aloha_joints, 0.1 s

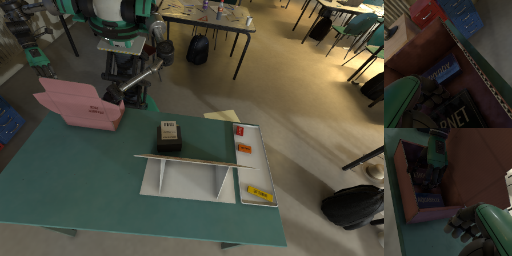R joints 48 73 -39 125 81 -62 0, 448 -202 941, 1 0 -100, 71 71 0, 58, tips 15 11 125, 21 83 126, 4 84 125, -12 84 122, -27 86 109. L joints 80 32 -88 71 110 -57 -63, 548 59 799, 0 0 -100, 0 100 0, 86, tips 15 4 125, 21 -98 126, 4 -98 125, -13 -98 122, -27 -95 107. Torso joints 231. Base. Camera 1160 479 1557, -62 6 -78, -6 99 13
[1.392, 0.551, -1.528, 1.244, 1.924, -0.996, -1.093, 0.90, 0.015, 0.004, 0.125, 0.021, -0.098, 0.126, 0.004, -0.098, 0.125, -0.013, -0.098, 0.122, -0.027, -0.095, 0.107, 0.845, 1.277, -0.677, 2.180, 1.415, -1.087, -0.004, 0.60, 0.015, 0.011, 0.125, 0.021, 0.083, 0.126, 0.004, 0.084, 0.125, -0.012, 0.084, 0.122, -0.027, 0.086, 0.109, 0.231, 0.000, 0.000, 0.000]

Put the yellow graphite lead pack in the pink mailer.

[1.392, 0.551, -1.528, 1.244, 1.924, -0.996, -1.092, 0.90, 0.015, 0.003, 0.125, 0.021, -0.098, 0.126, 0.004, -0.097, 0.125, -0.013, -0.098, 0.122, -0.028, -0.098, 0.106, 0.845, 1.278, -0.677, 2.180, 1.414, -1.087, -0.004, 0.60, 0.015, 0.011, 0.125, 0.021, 0.083, 0.126, 0.004, 0.083, 0.125, -0.012, 0.084, 0.122, -0.028, 0.085, 0.109, 0.231, 0.000, 0.000, 0.000]
